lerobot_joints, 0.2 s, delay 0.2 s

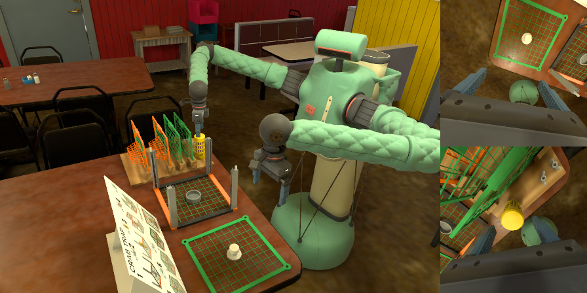R joints 114 55 -109 117 -78 84 -81, 680 -256 167, 0 0 -100, -64 -77 0, 78. L joints 113 55 -100 95 -76 98 -140, 799 375 287, 0 0 -100, 0 -100 0, 110. Torso joints 501. Camera 1337 916 903, -47 -71 -53, -84 55 0
{"right_j1.pos": 114.2, "right_j2.pos": 55.1, "right_j3.pos": -109.1, "right_j4.pos": 117.1, "right_j5.pos": -77.7, "right_j6.pos": 84.4, "right_j7.pos": -81.0, "right_grip.pos": 71, "left_j1.pos": 113.4, "left_j2.pos": 54.6, "left_j3.pos": -99.7, "left_j4.pos": 94.6, "left_j5.pos": -76.1, "left_j6.pos": 98.1, "left_j7.pos": -140.1, "left_grip.pos": 100, "t1.pos": 501.4}

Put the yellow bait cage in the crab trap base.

{"right_j1.pos": 112.1, "right_j2.pos": 54.9, "right_j3.pos": -110.7, "right_j4.pos": 117.3, "right_j5.pos": -80.3, "right_j6.pos": 81.8, "right_j7.pos": -80.7, "right_grip.pos": 71, "left_j1.pos": 113.4, "left_j2.pos": 54.7, "left_j3.pos": -99.7, "left_j4.pos": 94.7, "left_j5.pos": -76.1, "left_j6.pos": 98.1, "left_j7.pos": -140.1, "left_grip.pos": 100, "t1.pos": 501.3}
